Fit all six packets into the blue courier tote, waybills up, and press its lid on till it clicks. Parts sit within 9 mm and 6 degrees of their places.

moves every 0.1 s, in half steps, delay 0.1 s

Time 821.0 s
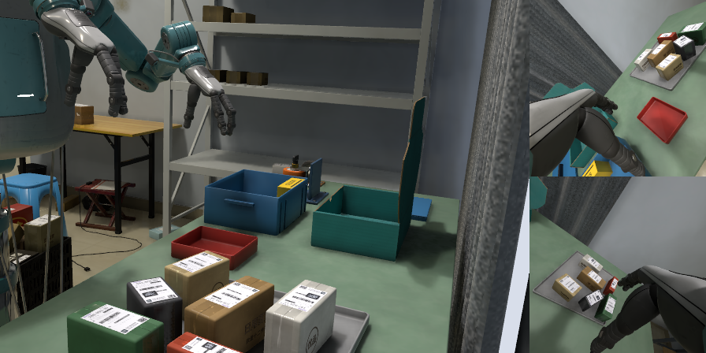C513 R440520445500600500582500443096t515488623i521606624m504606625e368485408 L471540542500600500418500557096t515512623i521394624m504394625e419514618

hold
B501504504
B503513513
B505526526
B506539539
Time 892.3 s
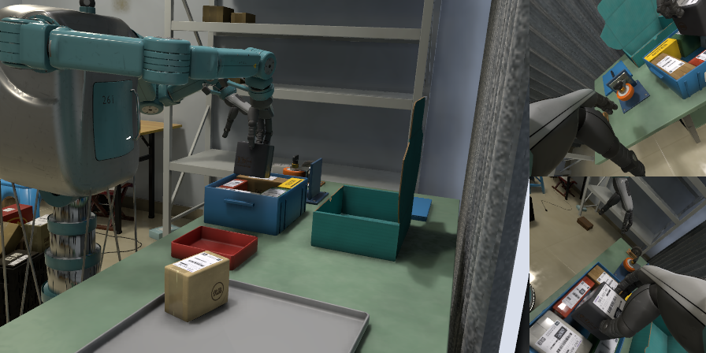C513 R499556585491599486534516593052t515513624i521580625m504580625e453504513 L486564667500600500402500521096t515512623i521394624m504394625e402541703

R499530499501502501500
R500518500
R504510499
R506508497
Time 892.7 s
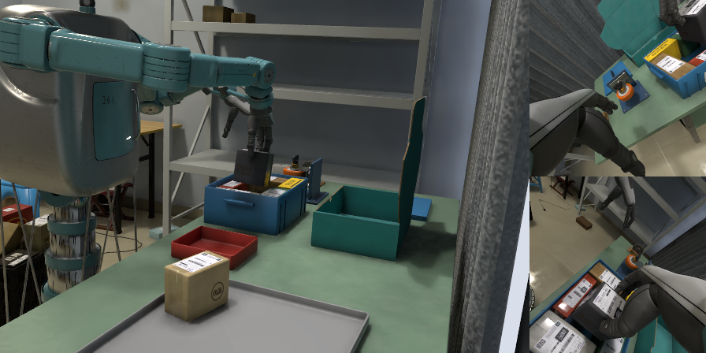C513 R499562585490599487535516592052t515513624i521580625m504580625e453507513 L486564667500600500402500521096t515512623i521394624m504394625e402541703

R506512497
R501520499
R494526503497500497500
R490528504496500493500
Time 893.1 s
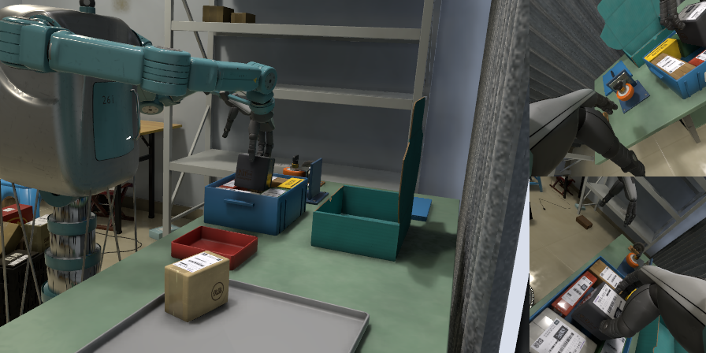C513 R500565585490599486535516592052t515513624i521580625m504580625e453509513 L486564667500600500402500521096t515512623i521394624m504394625e402541703

R493518504
hold
R500500500
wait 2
R500512500
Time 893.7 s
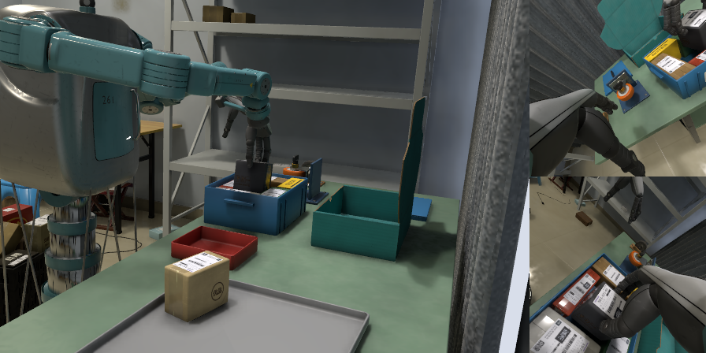C513 R499569585493599485536517592052t515513624i521580625m504580625e453511513 L486564667500600500402500521096t515512623i521394624m504394625e402541703

R501526499
R499540499
R499548499e497520503
R499548499
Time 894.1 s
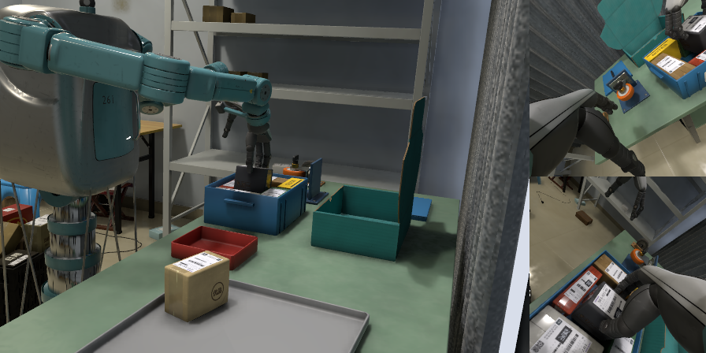C513 R499573585493599485536517592052t515513624i521580625m504580625e452514513 L486564667500600500402500521096t515512623i521394624m504394625e402541703

R499540499
R499528499
R499522499t501510499i500494499m500496499
Rt500503500i500498500m500499500
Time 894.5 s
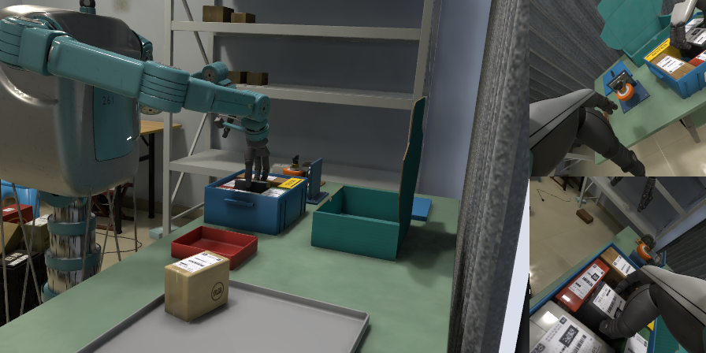C513 R498582585493599485536517592052t515513624i521580625m504580625e452518514 L486564667500600500402500521096t515512623i521394624m504394625e402541703

Rt500499500i500501500m500501500
Rt500499500i500502500m500502500
Rt500499500i500502500m500502500
Rt500499500i500503500m500503500
Rt500498500
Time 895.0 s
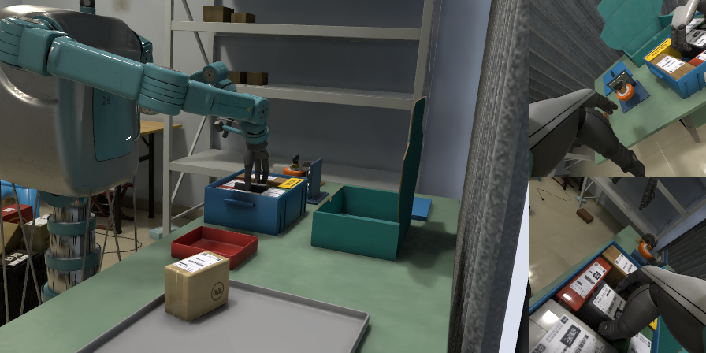C513 R498584585493599485536517592056t515510624i521582625m504582625e451519514 L486564667500600500402500521096t515512623i521394624m504394625e402541703

hold
hold
Rt500499500
hold
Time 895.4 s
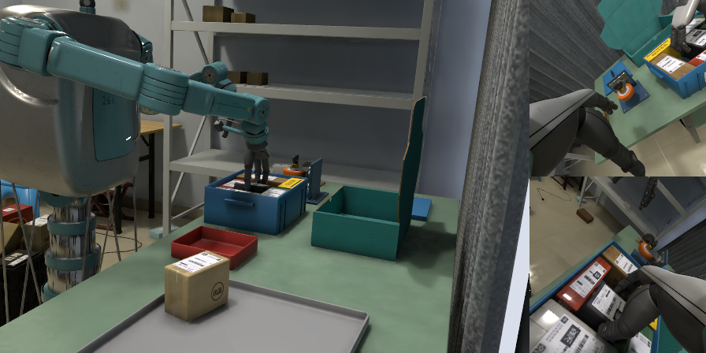C513 R498584585493599485536517592061t515508624i521584625m504584625e451519514 L486564667500600500402500521096t515512623i521394624m504394625e402541703

hold
R501486501t500501500
R501468504
R503446503
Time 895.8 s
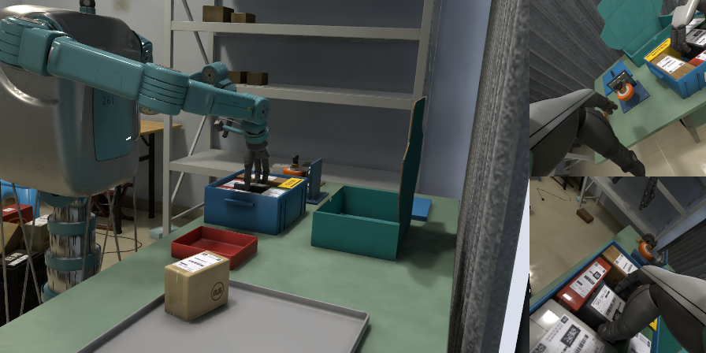C513 R498583585493599485536517592062t515507624i521584625m504584625e451518514 L486564667500600500402500521096t515512623i521394624m504394625e402541703

R499432493500504500500t500498500i500504500m500504500
R495428456501518499500t500497500e499452439
R489438413503532497500e484452396
R484462382504544499500e466466377
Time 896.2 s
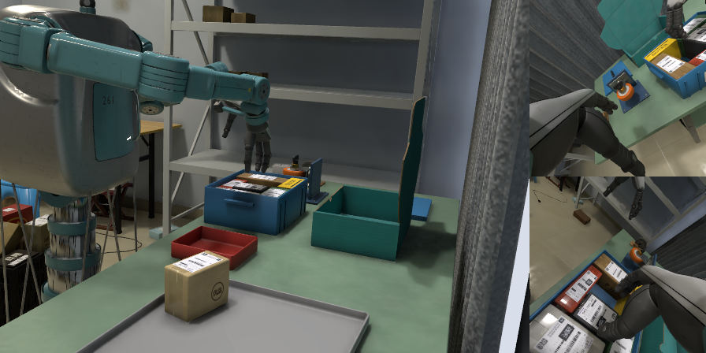C513 R498570582493599485541516590065t515507624i521587625m504587625e452511508 L486564667500600500402500521096t515512623i521394624m504394625e402541703

R481486369504552499500i500501500
R481498363503554497500
R481500363503554497500
R481500363503554497500e427492402
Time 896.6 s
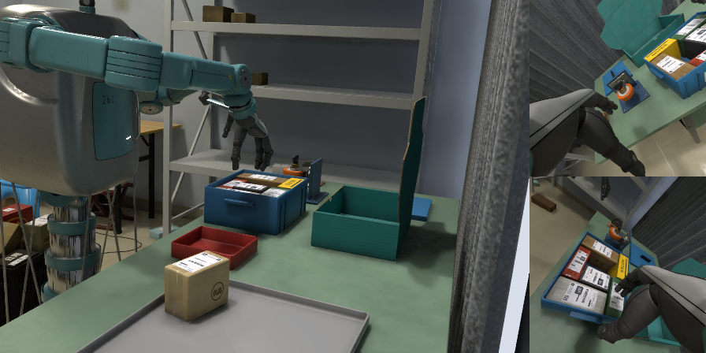C513 R495565556492599491570512571068t515505624i521588625m504588625e443506482 L486564667500600500402500521096t515512623i521394624m504394625e402541703

R478502363503554497500e421494413
R480500365503554497500e416498422
R481500363500554497500e414500432
R481500363500554497500e415496442
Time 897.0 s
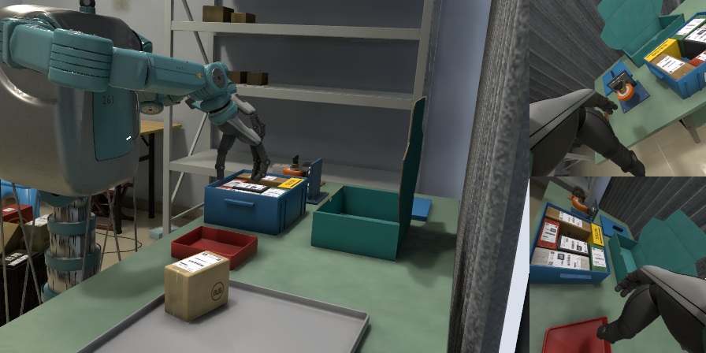C513 R490565527492600497592508539068t515505624i521588625m504588625e426505463 L486564667500600500402500521096t515512623i521394624m504394625e402541703

R481500363500554497500e419496452
R480500365499552496500e420496459
R480500365499552496500e425494468
R480500365499554496500
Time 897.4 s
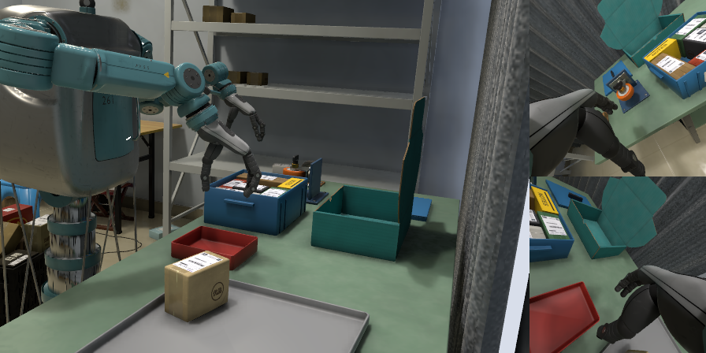C513 R486565499494600500600506501068t515505624i521588625m504588625e408505452 L486564667500600500402500521096t515512623i521394624m504394625e402541703

R480500365499554496500
R480502365497554497500
R481506369497552497500
R484528390497544497500
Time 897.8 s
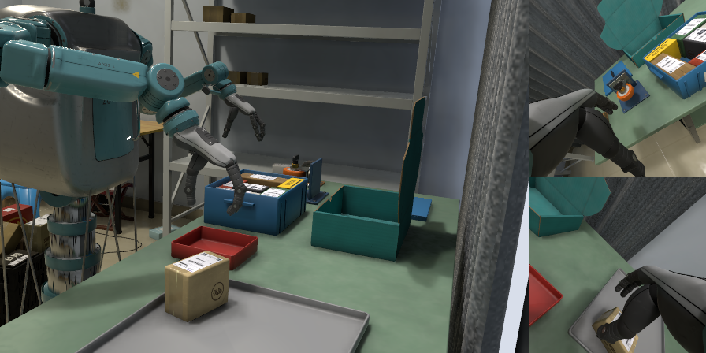C513 R482565470498600502593502462068t515505624i521588625m504588625e394504448 L486564667500600500402500521096t515512623i521394624m504394625e402541703

R488548419497532497500
R495554456497518497500
R498546483
R499526499
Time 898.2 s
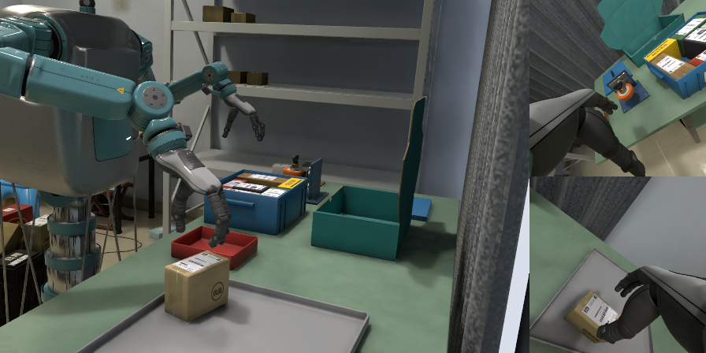C513 R480573452500600501581500441068t515505624i521588625m504588625e391506447 L486564667500600500402500521096t515512623i521394624m504394625e402541703

hold
hold
R501510501
R501520501500500503500
